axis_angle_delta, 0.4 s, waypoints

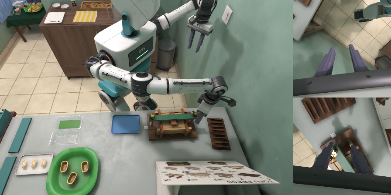R 586 -49 959, -1 0 -100, 6 -100 0, 50. L 340 240 1111, 0 0 -100, -100 2 0, 41. Base. Camera 635 -567 1712, -37 47 -80, 77 64 2

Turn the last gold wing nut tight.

right position: -0.1 -1.1 0.0; rotation: -0.01 -0.05 1.00 2.6; gripper: 5.0
left position: 0.0 0.0 0.0; rotation: 0.95 0.30 0.07 0.1
base: 0.0 0.0 0.0
